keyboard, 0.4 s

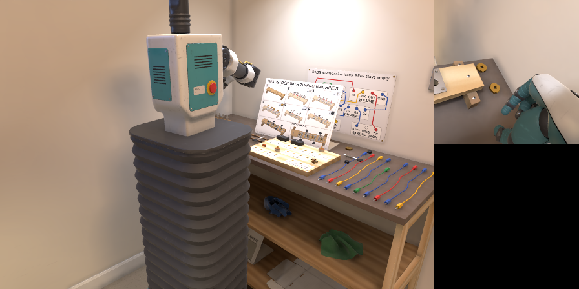R -43 398 1705, -3 99 -10, -98 0 20, 8, tips 15 30 124, 16 63 125, 6 44 75, -10 40 66, -21 39 59. Base. Camera 510, -1 35 94, 100 2 0

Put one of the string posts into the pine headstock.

> d10 w44 i2 e16 l1
